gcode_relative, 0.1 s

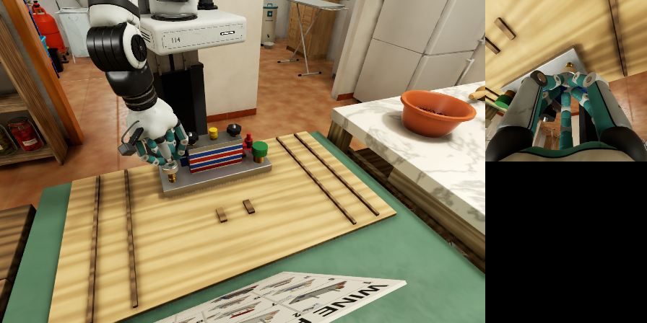R 443 -227 118, -4 19 -98, -99 16 7, 21, tips 0 -19 147, 15 -5 146, 8 17 146, -11 15 146, -17 -6 147. Base. Camera 914 -370 481, -61 48 -63, 60 80 3

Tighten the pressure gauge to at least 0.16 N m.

G91 G1 X0.6 Y0.2 Z0.1 A0.3 B0.1 C0.6 S21.0
